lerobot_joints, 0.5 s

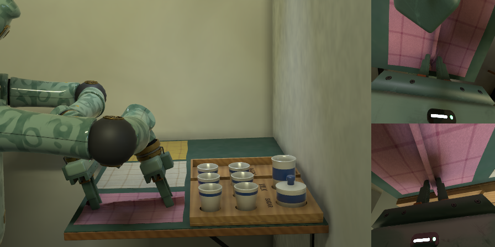R joints 99 35 -93 110 -150 105 62, 552 -150 16, 32 -11 -94, 32 95 0, 18. L joints 99 -3 -96 112 101 -107 130, 380 -95 15, 26 -9 -96, -33 -94 0, 17. Torso joints 194. Base. Camera 240 -1338 467, 29 94 -21, 95 -30 -4
{"right_j1.pos": 99.1, "right_j2.pos": 35.1, "right_j3.pos": -93.4, "right_j4.pos": 109.7, "right_j5.pos": -149.7, "right_j6.pos": 104.8, "right_j7.pos": 61.9, "right_grip.pos": 16, "left_j1.pos": 99.2, "left_j2.pos": -2.9, "left_j3.pos": -96.0, "left_j4.pos": 111.6, "left_j5.pos": 100.8, "left_j6.pos": -107.4, "left_j7.pos": 130.5, "left_grip.pos": 15, "t1.pos": 194.0, "forward.pos": 0.0, "left.pos": 0.0, "turn_left.pos": 0.0}

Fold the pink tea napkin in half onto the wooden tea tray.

{"right_j1.pos": 98.8, "right_j2.pos": 34.9, "right_j3.pos": -93.6, "right_j4.pos": 109.5, "right_j5.pos": -150.0, "right_j6.pos": 104.6, "right_j7.pos": 62.1, "right_grip.pos": 7, "left_j1.pos": 99.3, "left_j2.pos": -3.1, "left_j3.pos": -96.3, "left_j4.pos": 111.1, "left_j5.pos": 101.0, "left_j6.pos": -107.5, "left_j7.pos": 130.3, "left_grip.pos": 7, "t1.pos": 193.6, "forward.pos": 0.1, "left.pos": 0.0, "turn_left.pos": 0.0}
